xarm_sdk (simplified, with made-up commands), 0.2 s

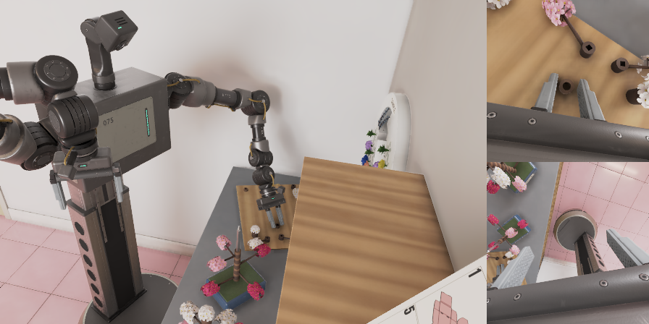R 362 -283 540, 0 0 -100, -60 -80 0, 110. L 465 430 25, 60 -29 -74, -43 -90 0, 31. Base. Camera 1014 -626 1086, -48 69 -54, 80 60 5
right.set_servo_cartesian([362.5, -282.8, 540.1, 180.0, -0.1, -37.2])
right.set_gripper_position(850)
left.set_servo_cartesian([465.2, 429.7, 25.3, 179.9, -42.0, -25.6])
left.set_gripper_position(236)
base.move(0.0, 0.0, 0.0)

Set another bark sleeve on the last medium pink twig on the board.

right.set_servo_cartesian([362.4, -282.5, 540.2, 180.0, 0.0, -37.2])
left.set_servo_cartesian([465.5, 429.6, 25.4, 179.9, -42.0, -25.6])
left.set_gripper_position(136)
base.move(0.2, 0.0, 0.0)
